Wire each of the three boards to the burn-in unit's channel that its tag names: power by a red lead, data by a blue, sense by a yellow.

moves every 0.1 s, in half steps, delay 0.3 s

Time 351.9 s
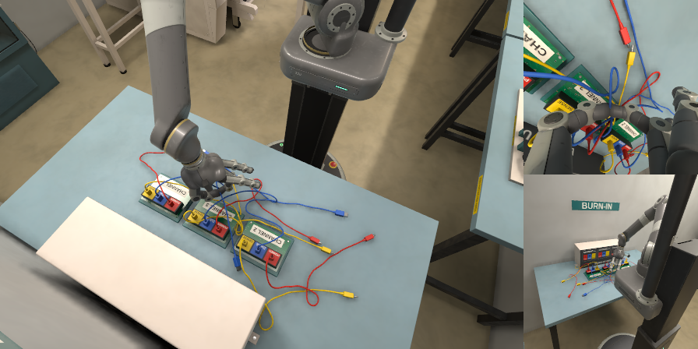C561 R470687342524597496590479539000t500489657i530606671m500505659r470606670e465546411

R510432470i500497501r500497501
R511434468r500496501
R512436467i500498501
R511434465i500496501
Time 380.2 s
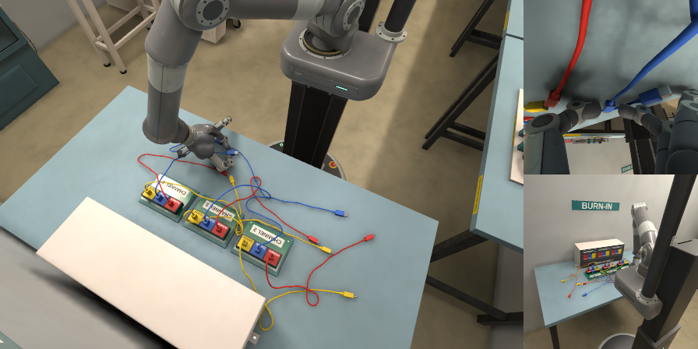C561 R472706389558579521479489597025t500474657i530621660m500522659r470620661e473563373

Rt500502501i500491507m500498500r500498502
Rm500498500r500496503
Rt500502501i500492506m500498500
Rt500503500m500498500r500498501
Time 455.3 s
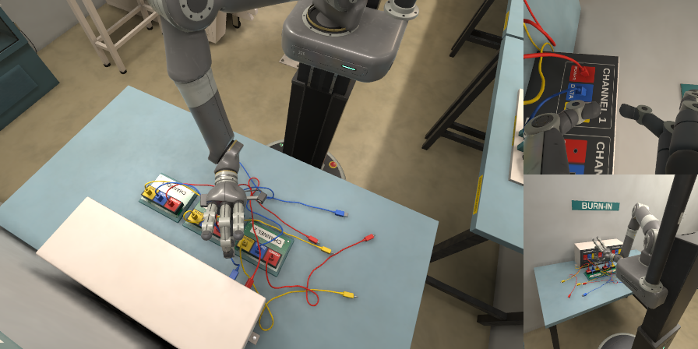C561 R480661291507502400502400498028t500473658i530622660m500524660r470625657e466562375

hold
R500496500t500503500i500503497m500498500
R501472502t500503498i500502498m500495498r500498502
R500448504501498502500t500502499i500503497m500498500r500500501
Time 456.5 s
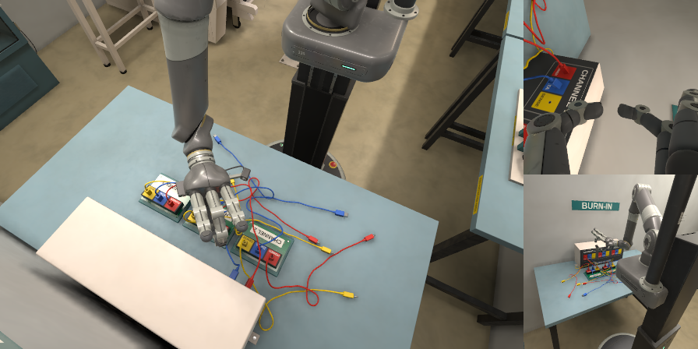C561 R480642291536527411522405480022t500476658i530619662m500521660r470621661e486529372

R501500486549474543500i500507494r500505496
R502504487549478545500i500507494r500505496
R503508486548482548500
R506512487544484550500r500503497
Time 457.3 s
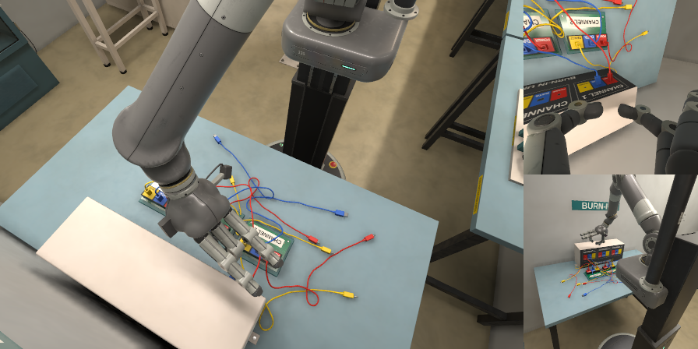C561 R480643287522593470579465449022t500476658i530624657m500522660r470624658e529520356

R502542499512494516500
R500534500
R499520503
hold
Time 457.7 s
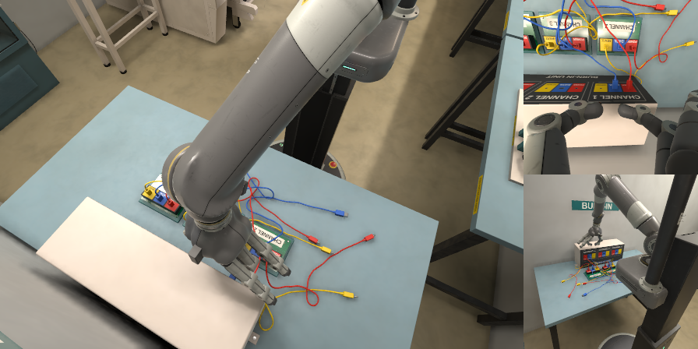C561 R480651286496599490588499453022t500476658i530625657m500522660r470625657e544528349

R500500500
hold
hold
hold
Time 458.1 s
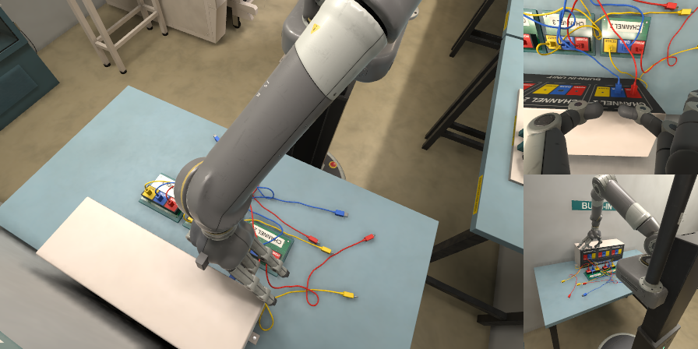C561 R480654286496599490589499454022t500476658i530625657m500522660r470625657e544530348

R500494512493508497500
R498490524486520492500
R497492534477532488500
R497502537470544485500
R497508542467552487500
R500508547469554491500
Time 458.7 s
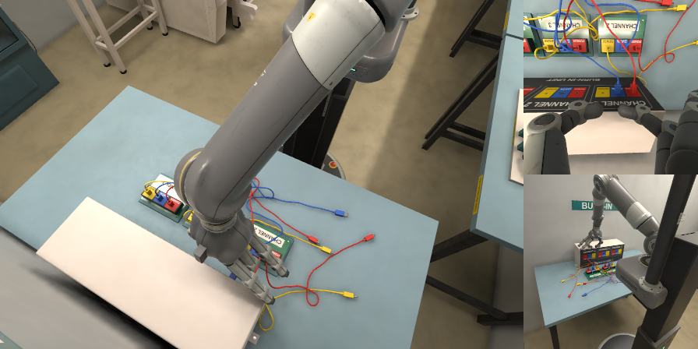C561 R480653290498599483583492445022t500476658i530625657m500522660r470625657e542523352

R501508548477548497500
R499508545487538501500e479470534
R501510539492534502500e488480523
R498514550496538505500
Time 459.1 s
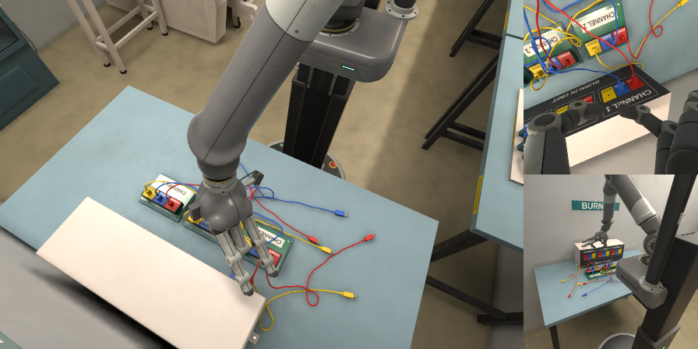C561 R479654300493592460552470420022t500476658i530625657m500522660r470625657e535513362

R500518570500542504500
R501520583503544505500
R498522590509544506500
R495524592513544506500
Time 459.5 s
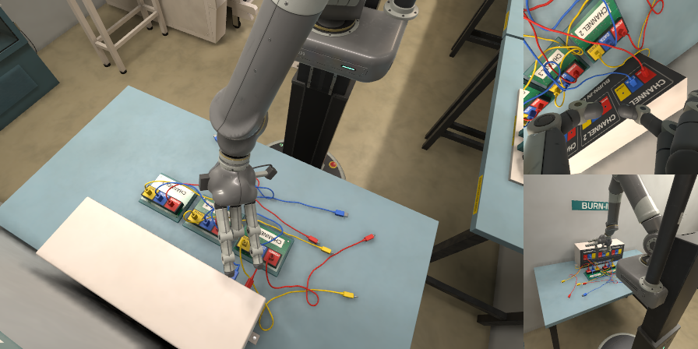C561 R479657310480590461531467411022t500476658i530625657m500522660r470625657e537510365

R496524589515542505500
R496522586514544503500
R497520579515550502500
R495520569512556497500
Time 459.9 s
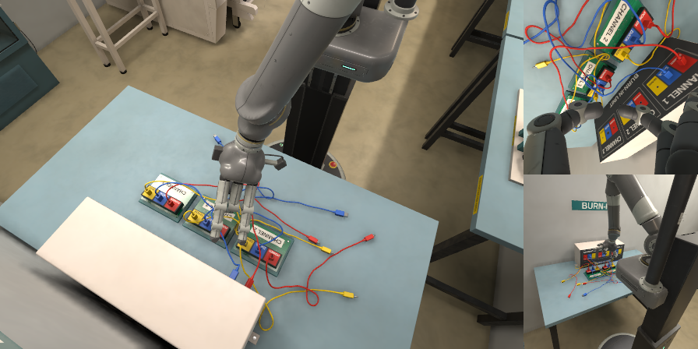C561 R478662330466591476500474403022t500476658i530625657m500522660r470625657e547512362

R495518557509560492500
R493516546505562485500
R493512539500562481500e402488527
R494510532494560478500e410492529
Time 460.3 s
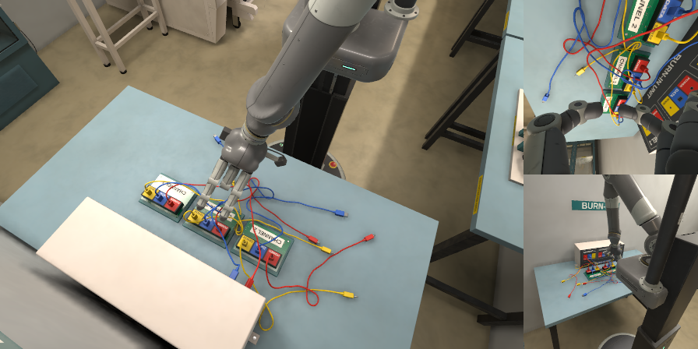C561 R477666348462592499462483409022t500476658i530625657m500522660r470625657e541513362

R495512526490558476500e412494532
R495512522490554476500e413498534
R494512518489548478500
R494514513491534485500
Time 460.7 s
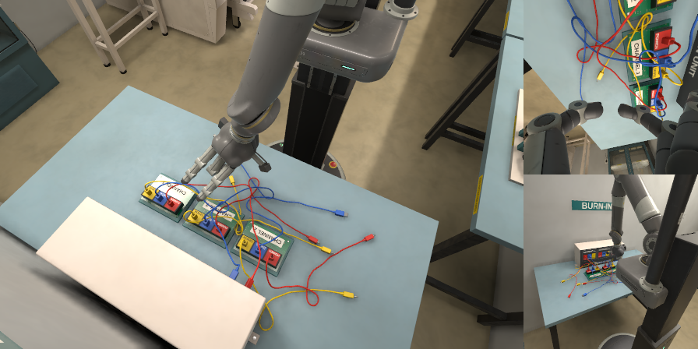C561 R477670357481597512419492441022t500476658i530625657m500522660r470625657e522511367

R496520509495516491500
R499520503498506497500
R500510500
hold
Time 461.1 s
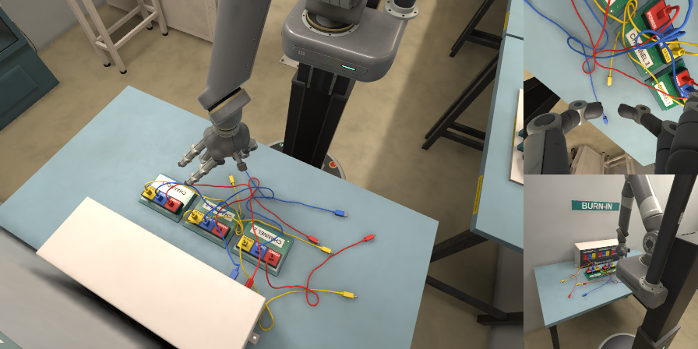C561 R476673361496599510406500465022t500476658i530625657m500522660r470625657e508512373

hold
hold
hold
R498518501504500502500
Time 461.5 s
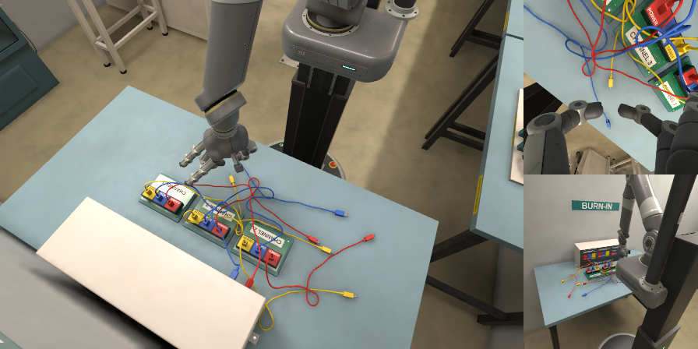C561 R476675361496600509406500466022t500476658i530625657m500522660r470625657e507513372

R499536503509500506500
R500550500518500510500
R500558500524502513500
R501562502528502518500
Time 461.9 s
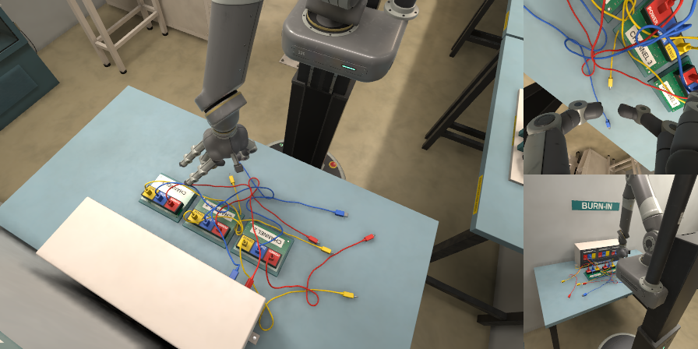C561 R476679361495599512406499466022t500476658i530625657m500522660r470625657e508517367

R501564502532500522500
R500562500535500523500
R499558498533500524500
R500554500522500517500
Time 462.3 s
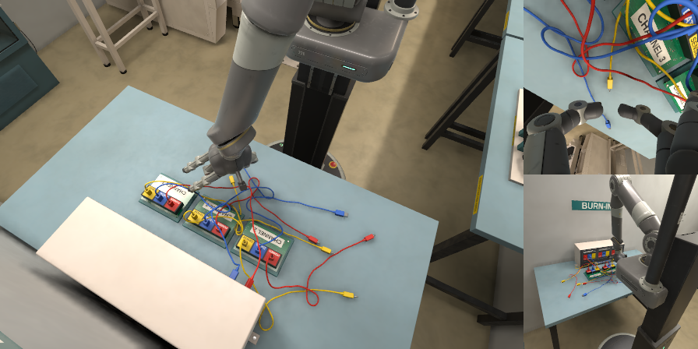C561 R476690362485594530406496467022t500476658i530625657m500522660r470625657e524536346

R501550502510500508500
R498540504
R499530503t500504500m500497500
R502520499t500505500m500495500
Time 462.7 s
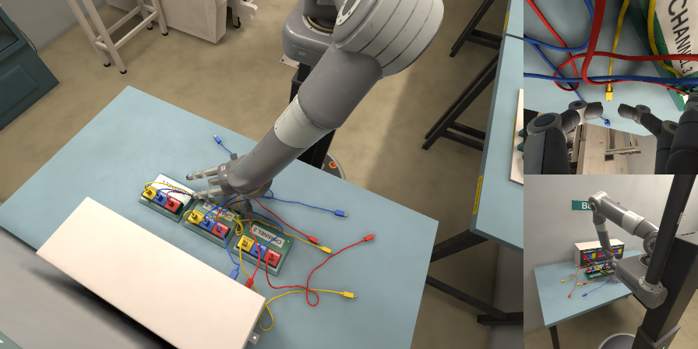C561 R475702362473584548407490466022t500476658i530626656m500522660r470625657e539558335

Rt500505500
Rm500495500
Rt500503500m500495500
Rm500495500
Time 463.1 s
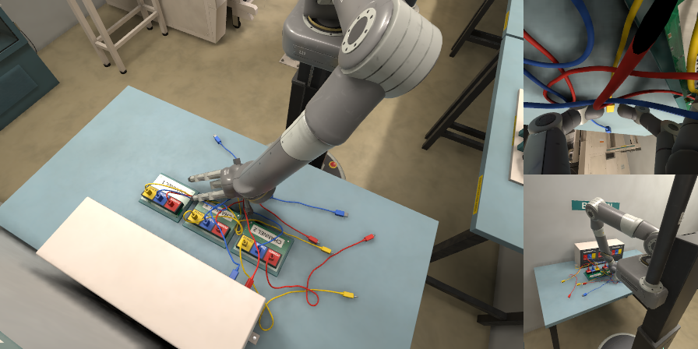C561 R475706362471583547407486467016t500479657i530631651m500519660r470625657e540561334

Rt500498500m500499500
Rt500501500i500493507m500497499r500498502
Rt500502499i500491509m500495497r500493506
hold
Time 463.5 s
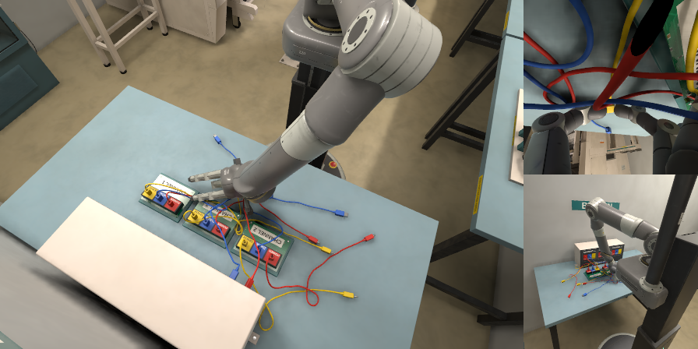C561 R475707362471584546407485467009t500482657i530631651m500515660r470625657e540561334

Ri500491509m500495498r500492506
R500502500r500492506
R500496500i500490509r500492506
R500490500t500503499i500490509m500495498r500492505
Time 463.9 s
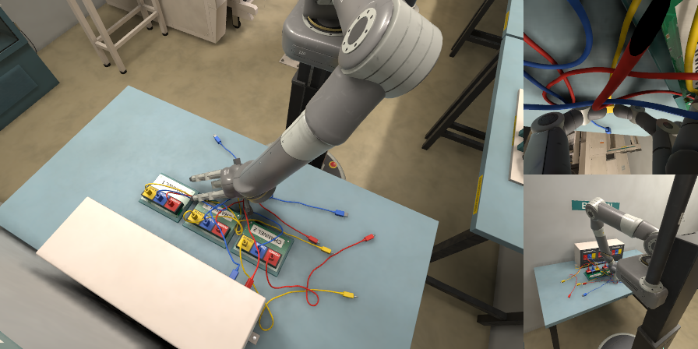C561 R475706362470584546407485467009t500482657i530630652m500514660r470617663e541561334

R503486501i500489510r500492505
R505488504i500488510r500493504
R505490504i500488509r500492504
hold
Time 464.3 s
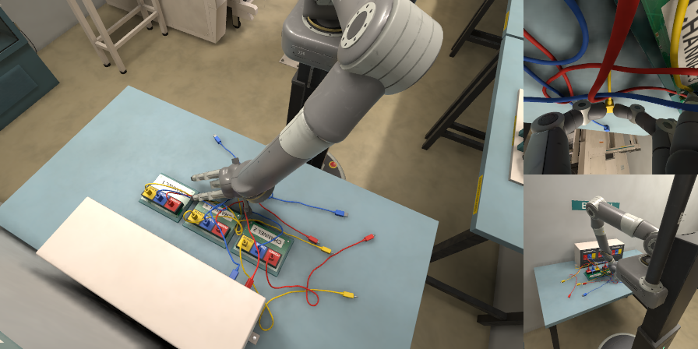C561 R475704362471584547407487466009t500482657i530623658m500513660r470608669e540559335

hold
Ri500492506
hold
R503500501t500504499m500494497r500501500
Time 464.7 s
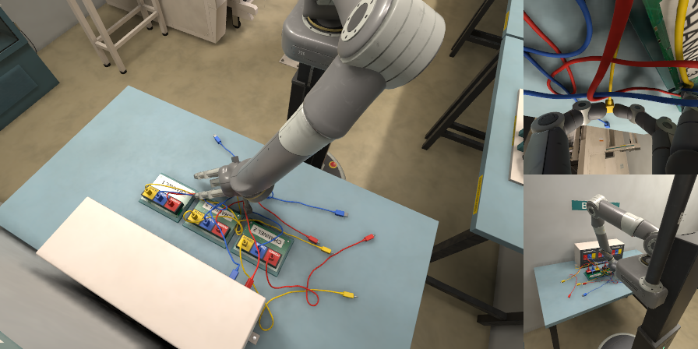C561 R475703362472583547407488466009t500482657i530617664m500513660r470600673e540557335

R503488501t500507497m500488494r500502499
R503470501t500511494i500492506m500482489r500501500
R501448502t500512494i500492505m500481489r500497502
R501430497501498497500i500493505r500495503
R500422488492490495500t500509495i500494504m500486492r500494503
R502424480483478492500t500510495i500494503m500485492
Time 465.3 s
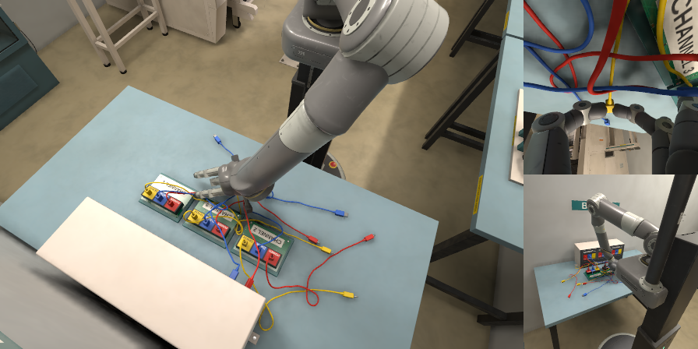C561 R475698362472583548407489466007t500482657i530612668m500512659r470602673e541551337

R504436476477466488500t500511494i500498501m500483490r500497501
R503450475474458488500t500512493i500499500m500481489
R502460468472452489500i500497502
R503464463470452490500i500496502
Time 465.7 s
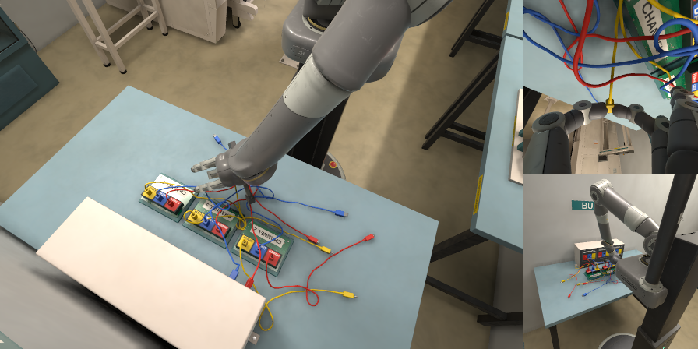C561 R476682358471589536411489455006t500483658i530603673m500512660r470596676e540530347

R504466460470454493500
R505468457468454494500
R505470450469456495500i500498501m500482489
R503470444470460497500
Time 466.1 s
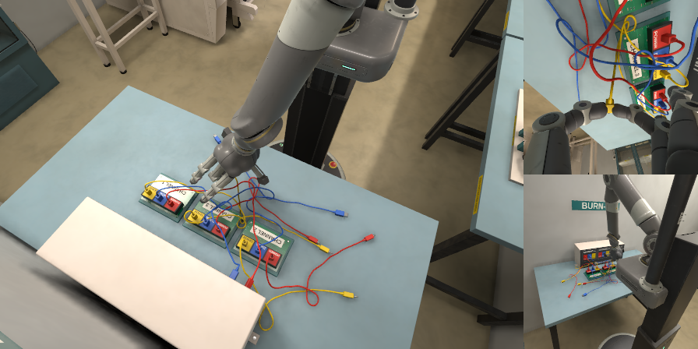C561 R477672349471596502435481427006t500483658i530600674m500512660r470595676e531514361

R505470439471462499500
R504470434471462499500
R506472433472464500500
R504472434471464502500e457500526
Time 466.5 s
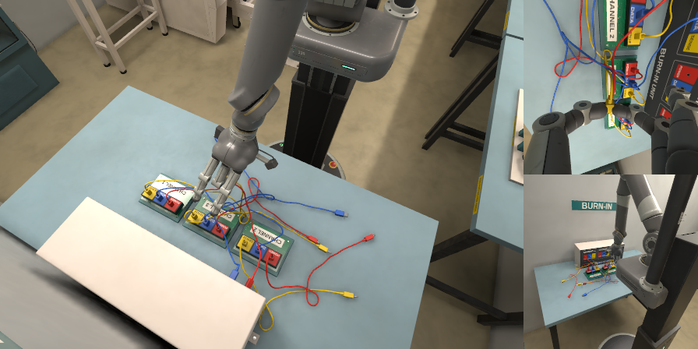C561 R478666338476594475457467416006t500483658i530599675m500512660r470595676e519507374

R504474437471462502500
R502476438469460500500
R501480443467458499500
R498484447464456498500
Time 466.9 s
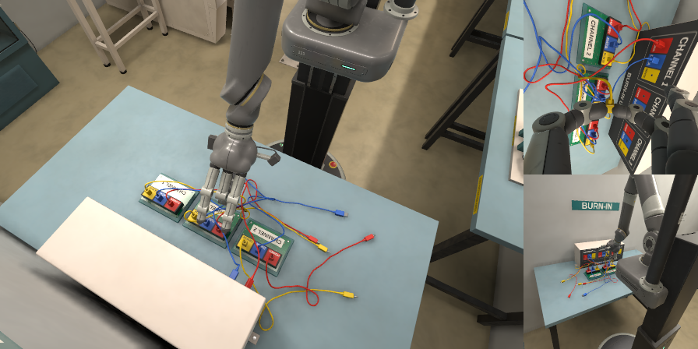C561 R479659323485586451482448416006t500483658i530598675m500512660r470595676e509506380

R498492450462456499500
R497498453460454499500
R496504458458454500500e413580492
R493510465458456500500
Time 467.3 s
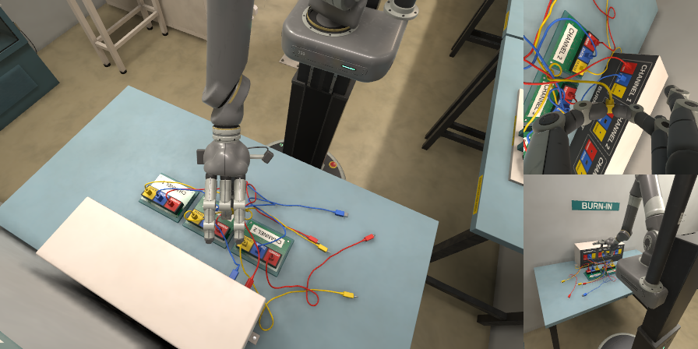C561 R480654310504570429509429430006t500483658i530598675m500512660r470595676e495513383

R492518467456456501500
R492526467459458502500
R490542471472474500500
R490552476487488501500
